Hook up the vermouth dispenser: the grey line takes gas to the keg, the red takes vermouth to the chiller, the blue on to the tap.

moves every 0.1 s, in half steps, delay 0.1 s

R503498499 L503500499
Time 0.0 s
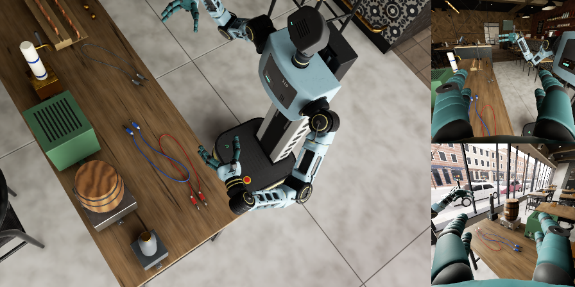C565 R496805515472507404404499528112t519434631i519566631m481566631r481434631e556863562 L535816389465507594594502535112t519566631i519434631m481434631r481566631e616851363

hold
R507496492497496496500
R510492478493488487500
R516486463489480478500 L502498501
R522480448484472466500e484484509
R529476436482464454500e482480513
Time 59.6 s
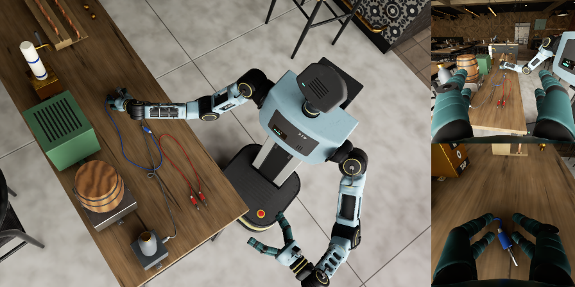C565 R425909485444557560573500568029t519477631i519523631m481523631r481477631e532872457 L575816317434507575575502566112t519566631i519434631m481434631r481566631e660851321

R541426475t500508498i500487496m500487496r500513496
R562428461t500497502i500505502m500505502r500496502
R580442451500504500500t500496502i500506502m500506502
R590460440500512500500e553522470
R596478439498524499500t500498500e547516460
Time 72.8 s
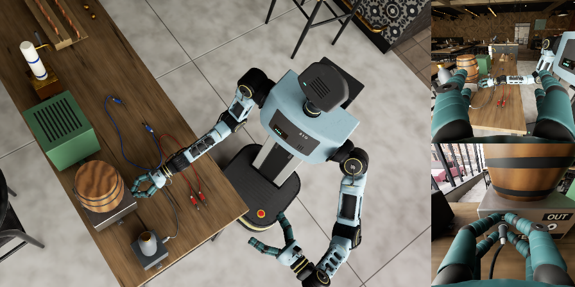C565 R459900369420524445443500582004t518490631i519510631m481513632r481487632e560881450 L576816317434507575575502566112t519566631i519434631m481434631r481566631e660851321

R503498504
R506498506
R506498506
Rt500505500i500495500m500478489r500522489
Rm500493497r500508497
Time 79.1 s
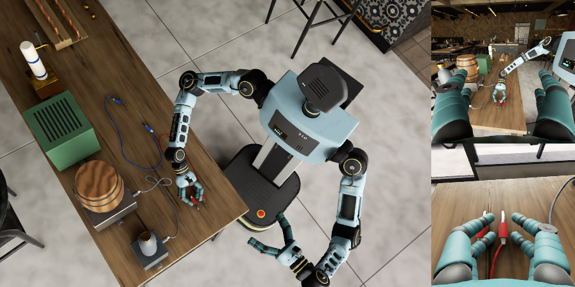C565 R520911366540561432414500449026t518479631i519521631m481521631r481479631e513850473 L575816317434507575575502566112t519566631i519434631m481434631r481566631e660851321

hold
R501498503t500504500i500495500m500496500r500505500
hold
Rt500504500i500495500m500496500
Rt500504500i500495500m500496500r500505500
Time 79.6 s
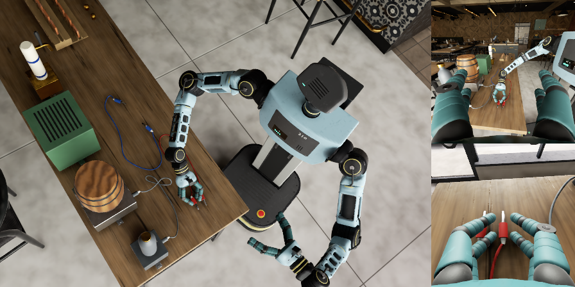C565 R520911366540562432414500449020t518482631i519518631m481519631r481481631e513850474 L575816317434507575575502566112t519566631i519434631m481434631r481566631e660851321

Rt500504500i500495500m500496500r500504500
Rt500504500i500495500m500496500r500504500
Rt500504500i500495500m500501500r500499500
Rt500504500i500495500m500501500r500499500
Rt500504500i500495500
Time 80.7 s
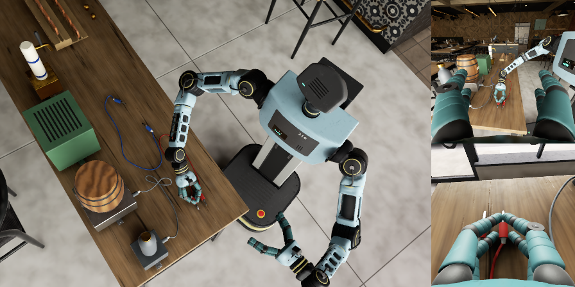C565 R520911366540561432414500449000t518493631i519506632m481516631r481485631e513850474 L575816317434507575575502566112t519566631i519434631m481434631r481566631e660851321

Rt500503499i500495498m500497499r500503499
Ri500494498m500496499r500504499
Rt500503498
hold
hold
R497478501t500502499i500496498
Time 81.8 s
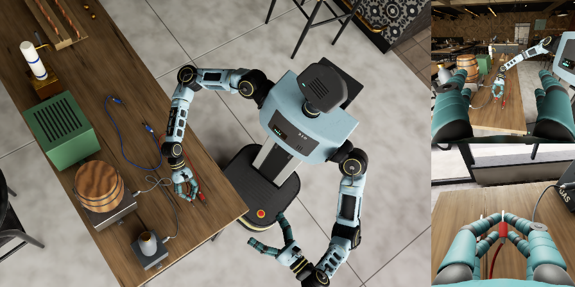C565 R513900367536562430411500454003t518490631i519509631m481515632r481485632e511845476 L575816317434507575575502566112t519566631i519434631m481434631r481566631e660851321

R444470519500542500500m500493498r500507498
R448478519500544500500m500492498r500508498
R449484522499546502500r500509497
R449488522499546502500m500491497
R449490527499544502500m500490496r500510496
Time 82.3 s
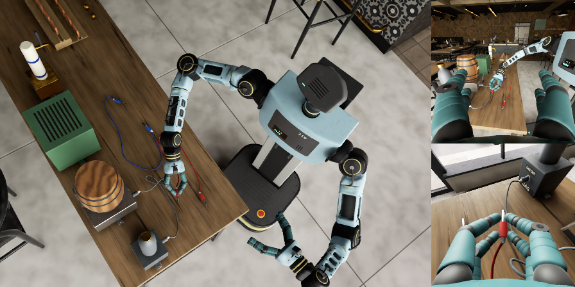C565 R499894371511562422401500485005t518489631i519510631m481514633r481486633e510836484 L575816317434507575575502566112t519566631i519434631m481434631r481566631e660851321

R451492527500544500500m500489496
R453494531500544500500m500489496r500511496
R453494531500546500500m500488495r500512495
R452494533498546499500
R451498535500546500500m500487495r500513495e507494516
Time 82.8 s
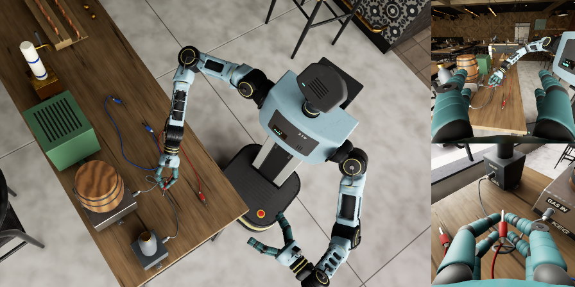C565 R488893377485562423402500519005t518489631i519510631m481514632r481486632e510829489 L575816317434507575575502566112t519566631i519434631m481434631r481566631e660851321

R453498536499546502500m500486494r500514494
R455500537499546502500
R456502538499548502500m500485494r500515494
R458502539500548500500
R458504539500548500500m500484493r500516493
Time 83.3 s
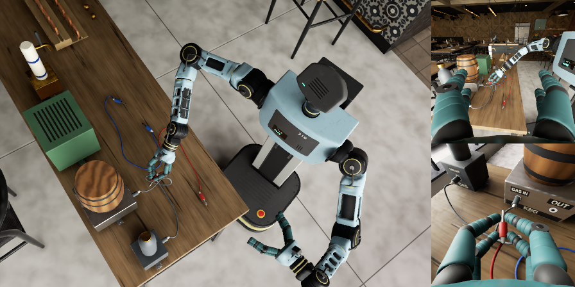C565 R477893386460561432414500551005t518489631i519510631m481514632r481486632e512828492 L575816317434507575575502566112t519566631i519434631m481434631r481566631e660851321

R460504540499546502500m500483493r500517493
R459510541501546503500e515540502
R455514544502544501500m500482492r500518492e523554504
R448522544502536501500e528560504
R444528540502526501500m500481491r500519491e530560503
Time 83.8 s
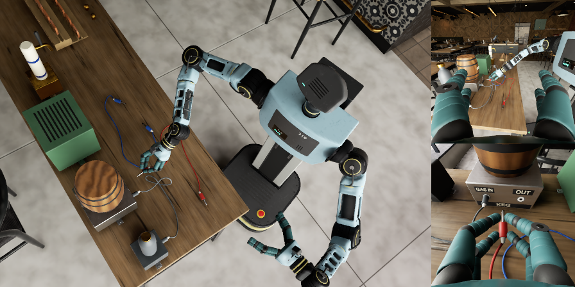C565 R467895394439561449436500577005t518489631i519510631m481514632r481486632e515834493 L575816317434507575575502566112t519566631i519434631m481434631r481566631e660851321

R450530525r500520491e528560495
R463528509m500480491e525556488
R479518500m500480490e516540488
R493508501500502500500m500479490r500521490
Rr500522490
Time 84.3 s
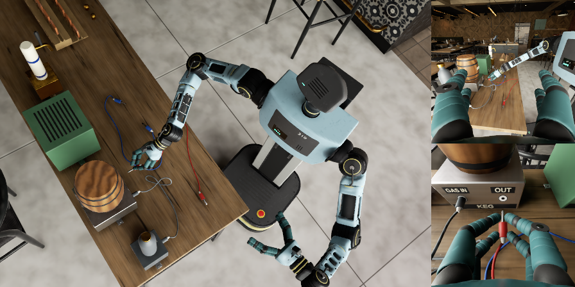C565 R458900398435561455442500582005t518489631i519510631m481513632r481486632e520845492 L575816317434507575575502566112t519566631i519434631m481434631r481566631e660851321

Rm500478489
Rr500523489
R500498500m500477489
R494498494501500498500r500524488
R487498491m500476488
R482498488502500497500r500525488
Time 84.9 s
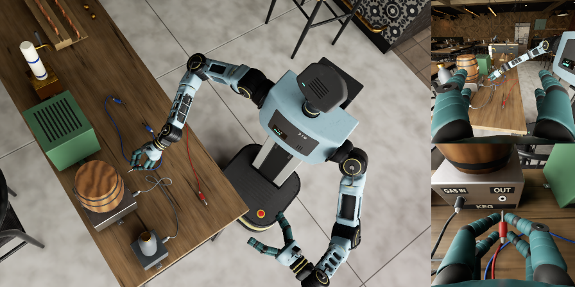C565 R457900398435561455443500582005t518489631i519510631m481513632r481487632e520846492 L575816317434507575575502566112t519566631i519434631m481434631r481566631e660851321

R482500488m500475487
R483498486502500497500r500526487
R484498487502500497500m500474487
R485496490m500474486r500527486
R487496491
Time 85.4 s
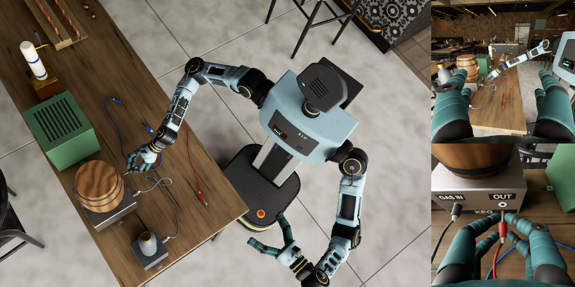C565 R453901395437564456443500582005t518489631i519510631m481513632r481487632e518848487 L575816317434507575575502566112t519566631i519434631m481434631r481566631e660851321

R487498491m500473486r500528486
R489498491m500473485r500528485
R489498491m500472485r500529485
R492498493
R496498495m500471484r500529484
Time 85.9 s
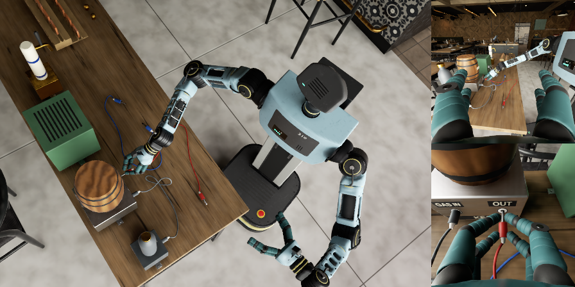C565 R450900393437564456443500582005t518489631i519510631m481513632r481487632e517849484 L575816317434507575575502566112t519566631i519434631m481434631r481566631e660851321

Rr500530484
Rr500530483
Rm500470483r500531483
hold
R500498500m500469482r500531482
R497498498r500532482
R493498496
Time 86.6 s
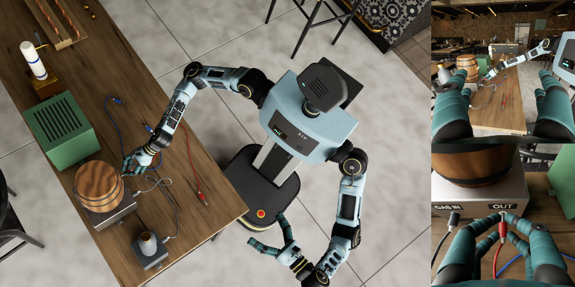C565 R449900392437564456443500582005t518489631i519510631m481513632r481487632e517850483 L575816317434507575575502566112t519566631i519434631m481434631r481566631e660851321

R491498495m500468481r500532481
R490498494r500533481
R488500493m500467480r500533480
R487500491
R489500491498502503500m500466480r500534480
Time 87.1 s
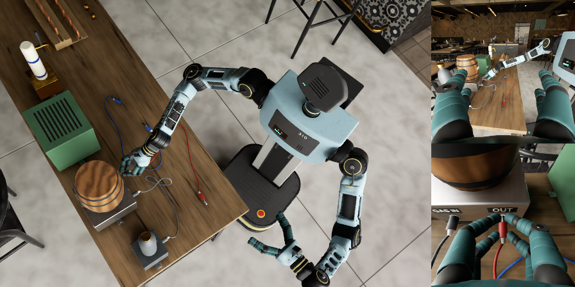C565 R447900391437564456443500582005t518489631i519510631m481513632r481487632e517850482 L575816317434507575575502566112t519566631i519434631m481434631r481566631e660851321

R490500494496502507500m500466479r500534479
R490500494489500517500
R490500494482500524500m500465479r500535479
R490500492478500531500m500465478
R490500492475500532500r500536478e564570492
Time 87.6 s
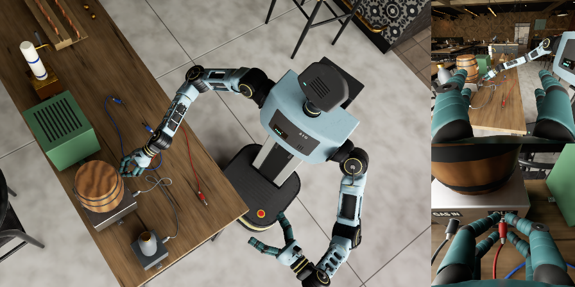C565 R446900390432555452443500582005t518489631i519510631m481513632r481487632e519853481 L576816317434507575575502566112t519566631i519434631m481434631r481566631e660851321

R493500496476500535500m500464478e581584481
R493502496476500535500i500499500m500475487r500525487e593588464
R491502495480502528500t500504499i500494498m500485494r500515494e582572456
R491504495487502520500t500507497i500489495m500484493r500516493e563552457
Rt500508496i500487494m500482492r500517492e537532466
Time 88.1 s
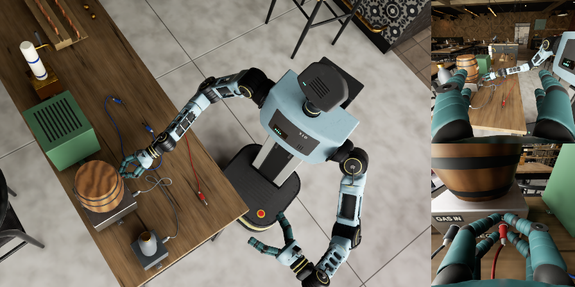C565 R445900389422531446443500582000t518491630i519507630m481514632r481487632e534868478 L575816317434507575575502566112t519566631i519434631m481434631r481566631e659851321

R491502495496500507500t500497501i500504502m500495499r500503499
Rr500504499
R492502498m500494499
Rm500492498r500506499
Rt500498502i500505502m500491498
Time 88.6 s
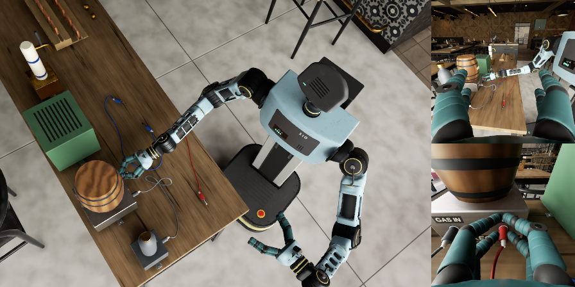C565 R445900389421527445443500582000t518491630i519507630m481515632r481486632e539872474 L575816317434507575575502566112t519566631i519434631m481434631r481566631e660851321

R497502501t500498502r500507499
R499502502t500497502i500506502m500490497r500508498
R503502504m500490496r500509497
R504502505m500489496r500510497
hold
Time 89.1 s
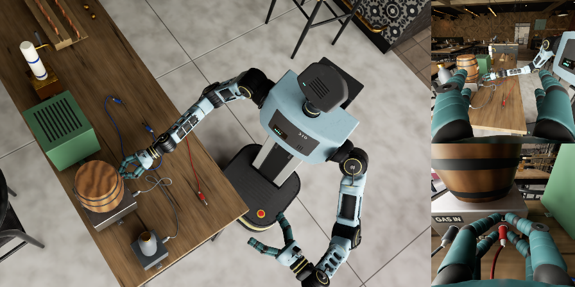C565 R445900389421527445443500582005t518490631i519511631m481514633r481486633e540873474 L575816317434507575575502566112t519566631i519434631m481434631r481566631e660851321

Rt500505500i500495500m500492497r500508497
Rt500506499i500494499m500495498r500505498
R502502501t500506499i500493499m500496498r500504498
Rt500506497i500491496m500487495r500514495
R500500500t500510494i500484491m500478490r500522490
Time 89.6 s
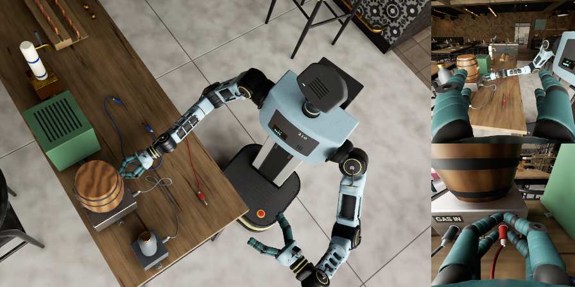C565 R445900389421526445443500582000t518494631i519507631m481514632r481486632e540873475 L575816317434507575575502566112t519566631i519434631m481434631r481566631e660851321

Rt500504496i500491494m500484493r500515493
Rt500492500i500504499m500497497r500502497
Rt500485501i500514501m500506499r500493499
Rt500486502i500515502m500507499r500492499
Rm500508499r500492500
Rt500496500m500504500r500496500
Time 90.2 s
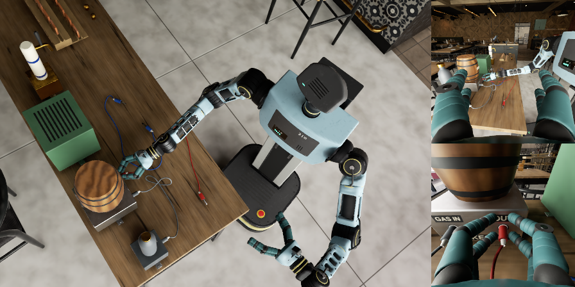C565 R445900389421527445443500582020t518482631i519518631m481519631r481481631e540873475 L575816317434507575575502566112t519566631i519434631m481434631r481566631e660851321

Rt500497500i500502500r500499500
Rt500499500
Rm500499500
hold
hold
Rt500498500i500502500m500502500r500499500
hold
Rt500497500
Rr500499500
hold
hold
hold
hold
Rt501500500
hold
Rt500501500
Rt500501500
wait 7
Rt499501500
hold
hold
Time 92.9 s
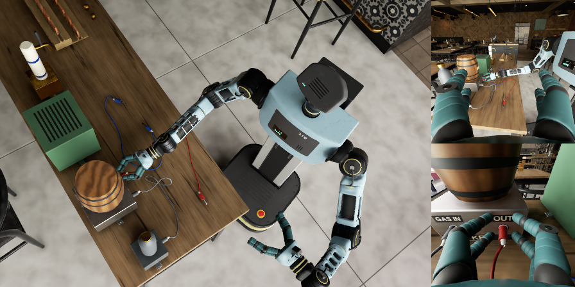C565 R445900389421527445443500582029t518477631i519523631m481523631r481477631e540873475 L575816317434507575575502566112t519566631i519434631m481434631r481566631e660851321

R510480506t500502499i500495499m500496499r500504499
R526458507t500508497i500487496m500488496r500512496
R554438498500496500500t501512496i500480493m500480493r500520493e497482546
R575430484501490498500t500512496i500482493m500481493r500519493
R583442473503478495500t500495503i500509503m500507503r500492503
R581458469506466494500r500486505
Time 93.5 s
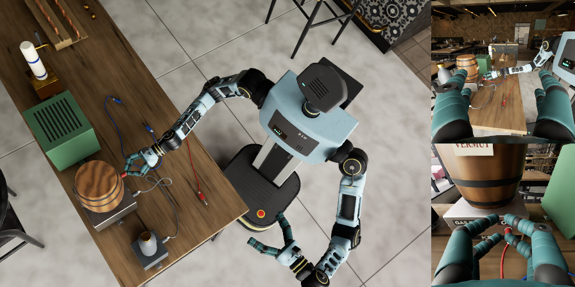C565 R452891389422527444441500581002t519488627i519506626m481507626r481493626e540870482 L575816317434507575575502566112t519566631i519434631m481434631r481566631e660851321

R573476472507458492500i500515505
R566486475508454490500t500496501
R563492478509452491500
R563494478511452492500
R564498479511452492500m500501500
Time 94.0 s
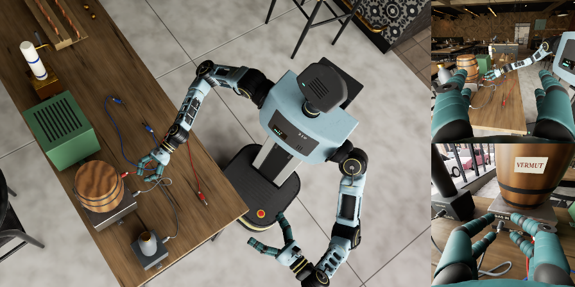C565 R469885382443534425420500561025t518479631i519520631m481520631r481480631e529856493 L575816317434507575575502566112t519566631i519434631m481434631r481566631e660851321

R567500478510452494500
R570502481510452494500
R569504483512454495500
R558504491511462497500
R546502496508470498500
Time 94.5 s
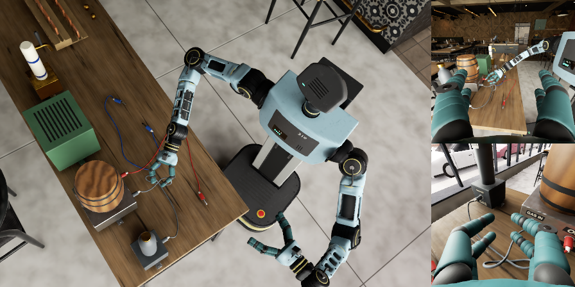C565 R484886375474543414404500529026t518479631i519521631m481521631r481479631e516836493 L575816317434507575575502566112t519566631i519434631m481434631r481566631e660851321

R539502499506474497500
R538502498505476498500
R535502499505480498500
R532504500504482500500e480460478
R530504499504484500500e480460475
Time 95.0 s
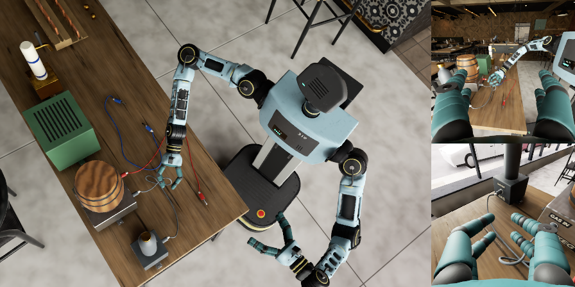C565 R493887374492548412400500510026t518479631i519521631m481521631r481479631e509825489 L575816317434507575575502566112t519566631i519434631m481434631r481566631e660851321

R527504497504486500500e479462472
R526504498504486500500e480462471
R523504499504486500500
R529504498504482500500
R543508496509472500500e481462455
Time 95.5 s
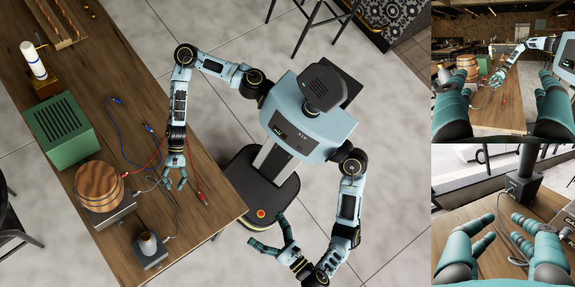C565 R499888373501550413400500499026t518479631i519521631m481521631r481479631e506817484 L575816317434507575575502566112t519566631i519434631m481434631r481566631e660851321

R557512495511464501500e481468451
R566518496512456502500e482476449
R570520498514454503500e484480450
R571524500514454503500e485486444
R570526502513456505500e487490445
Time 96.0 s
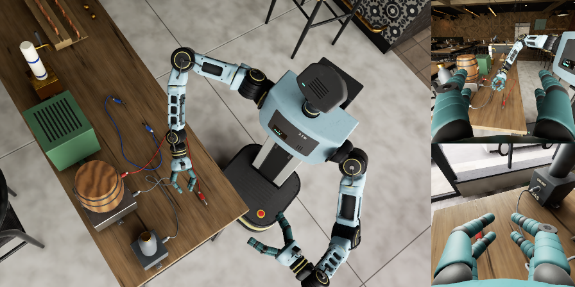C565 R511891372523556420404500472026t518479631i519521631m481521631r481479631e502811475 L575816317434507575575502566112t519566631i519434631m481434631r481566631e660851321

R569532504510462503500e489496446
R562536504507468504500e491506454
R545538505
R528534504
R514520503
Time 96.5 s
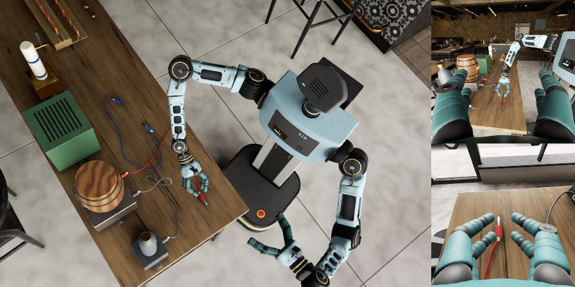C565 R525898372541562433415500447026t518479631i519521631m481521631r481479631e500811465 L575816317434507575575502566112t519566631i519434631m481434631r481566631e660851321

hold
hold
hold
R509510496500498500500
R516524493
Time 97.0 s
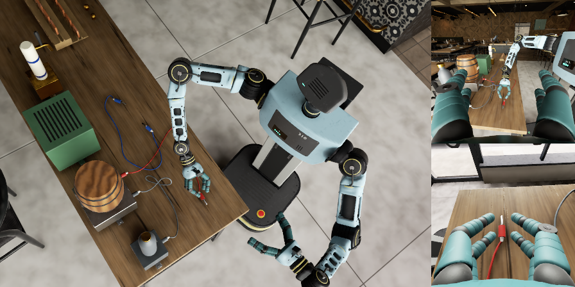C565 R527901373542562434415500447026t518479631i519521631m481521631r481479631e500813464 L575816317434507575575502566112t519566631i519434631m481434631r481566631e660851321

R516538493502498501500
R510546494
R505540498
R502530501
R501516503
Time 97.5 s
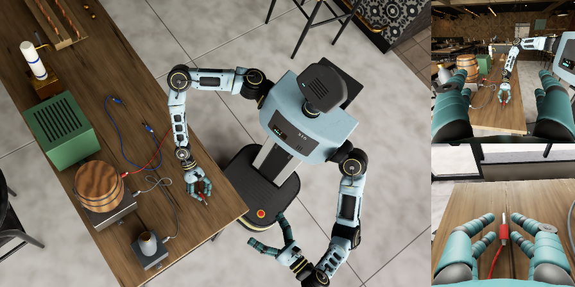C565 R529909371542563435416500446026t518479631i519521631m481521631r481479631e500819460 L575816317434507575575502566112t519566631i519434631m481434631r481566631e660851321

hold
hold
hold
hold
R500498500t500506500i500495500m500495500r500505500
hold
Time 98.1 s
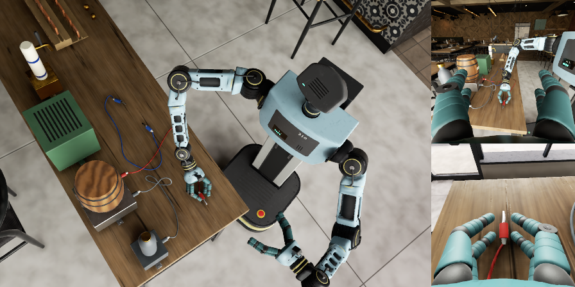C565 R529911371542563435416500446025t518479631i519521631m481521631r481479631e500821460 L575816317434507575575502566112t519566631i519434631m481434631r481566631e660851321

R502498501t500506500i500495500m500495500
Rt500506500i500495500m500495500r500505500
Rt500506500i500495500m500495500r500505500
Rt500506500i500495500m500495500r500505500
Rt500506500i500495500m500499500r500499500
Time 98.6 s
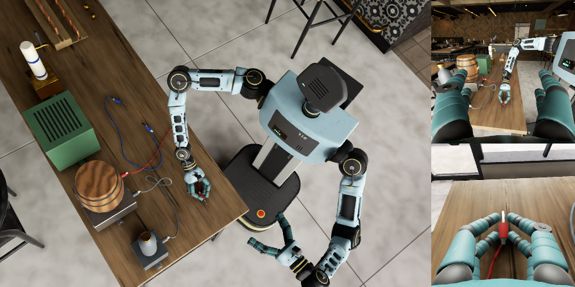C565 R529911371542563435416500446008t518489631i519513631m481516632r481485631e500821460 L575816317434507575575502566112t519566631i519434631m481434631r481566631e660851321

Rt500506499i500495500m500500499r500499499
Ri500495500
Ri500495500
Rt500503499i500496498m500494498r500505499
Rt500506498i500492496m500489497r500510497
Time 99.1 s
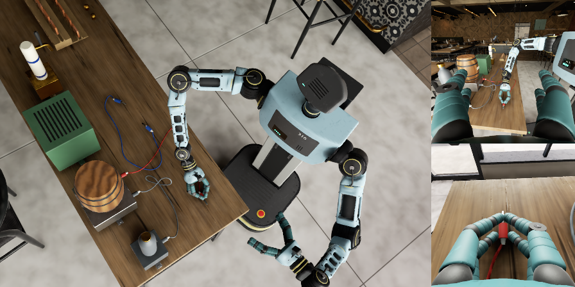C565 R529911371542563435416500446000t518494631i519508632m481516631r481484631e500821460 L575816317434507575575502566112t519566631i519434631m481434631r481566631e660851321

Rt500503498i500496497m500494498r500506498
Ri500496498
hold
hold
R484486491r500505499
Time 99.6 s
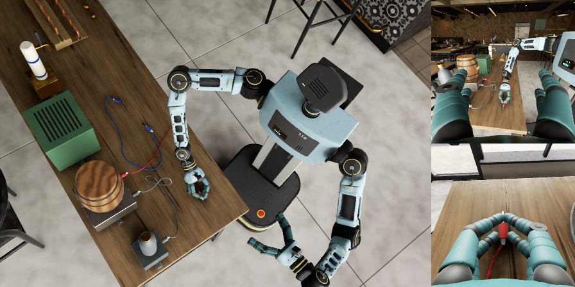C565 R529911371542563435416500446000t518495630i519508631m481514631r481485631e500821460 L575816317434507575575502566112t519566631i519434631m481434631r481566631e660851321

R464470482t500501500i500498499m500495499
R437452474500504500500t500497501i500501500m500495500r500505500
R415442476500510500500t500495501i500503500m500496500r500505500
R404444483500524500500
R406450496500536500500m500495499r500506499
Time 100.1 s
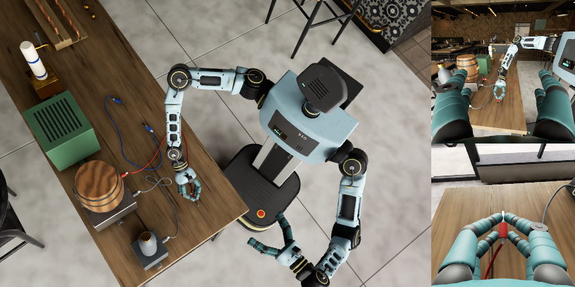C565 R517902367540563433414500449002t518492631i519509631m481515632r481485632e499815458 L575816317434507575575502566112t519566631i519434631m481434631r481566631e660851321

R416462508500544500500m500494499r500507499
R425470516499546502500m500493498r500507498
R431476521499548502500m500492498r500508498
R434480525499548502500m500491497r500509497
R435482530500548500500m500490497
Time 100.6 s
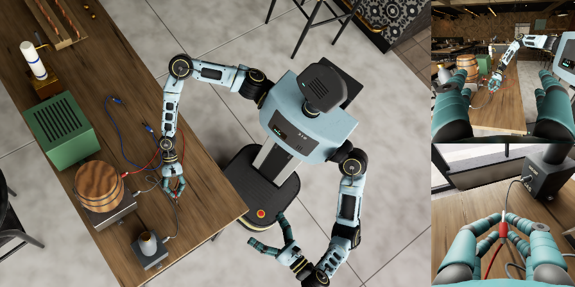C565 R498895369515563424402500481005t518490631i519511631m481515632r481486633e500810467 L575816317434507575575502566112t519566631i519434631m481434631r481566631e660851321

R436484533498546499500m500490497r500510496
R446488532497540501500m500489497r500511496
R455490528499532502500m500488496r500511495
R463492525502528501500r500512495
R461492529502528501500m500487495r500513495e510510531
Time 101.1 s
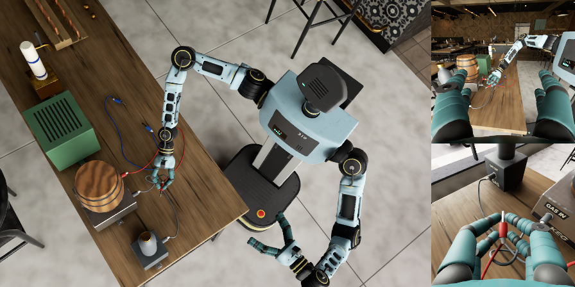C565 R485892376491562422401500511005t518490631i519511631m481514633r481486632e503811477 L575816317434507575575502566112t519566631i519434631m481434631r481566631e660851321

R454494538500534500500m500486494r500513494e518528546 Le496502500
R446494548500542500500r500514494e523536554 Le495502502
R441492557500546500500m500485494r500515494e526530549
R438492562500548500500m500485493r500516493e523518540
R437492564499548502500e521510532
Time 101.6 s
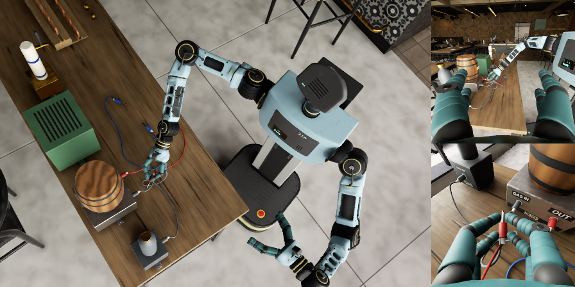C565 R473891385470562428408501540005t518490631i519511631m481513632r481486632e507816486 L575816317434507575575502566112t519566631i519434631m481434631r481566631e659851321

R439496565501548503500m500484493r500517493e515504527
R441496566501548503500m500483492r500517492
R448498560500542500500r500518492
R462498548500530500500m500482492r500519492
R474498534500520500500
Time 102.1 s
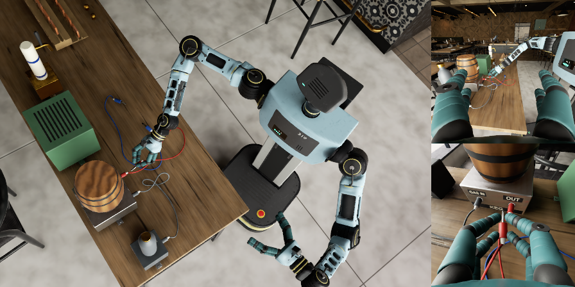C565 R459891400447562443427501569005t518490631i519511631m481513632r481486632e511817493 L575816317434507575575502566112t519566631i519434631m481434631r481566631e659851321

R483498527501514503500m500481491r500520491
R485498524502512501500
R485500524500510500500m500480491r500521491
R485500524500510500500r500522490
R485500524500510500500m500479490
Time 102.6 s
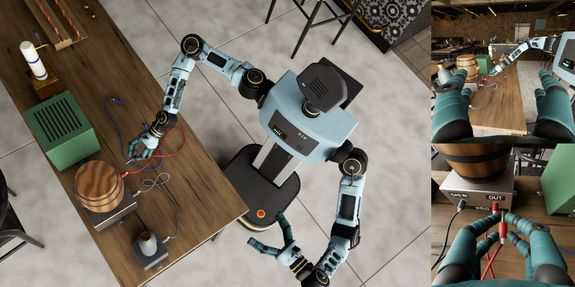C565 R455891406441563449435500576005t518490631i519511631m481513632r481486632e512817495 L575816317434507575575502566112t519566631i519434631m481434631r481566631e659851321

R482500529500510500500r500523490e504502505
R464502553499512502500m500478489r500523489e514506517
R446506582499512502500r500524489e531526535 Le496502500
R433510605m500477489r500524488e539528542 Le503496499
R430512610r500525488e533522535
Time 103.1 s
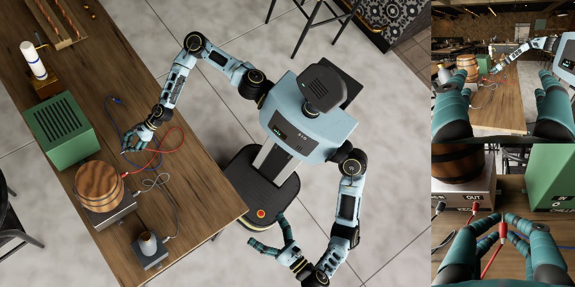C565 R447892418436562454441500581005t518490631i519511631m481513632r481486632e515818499 L575816317434507575575502566112t519566631i519434631m481434631r481566631e659851321

R430518614500502500500m500476489
R430520610m500476488r500526487
R433522596m500475488
R439524578m500475487r500527486
R451524548m500474487
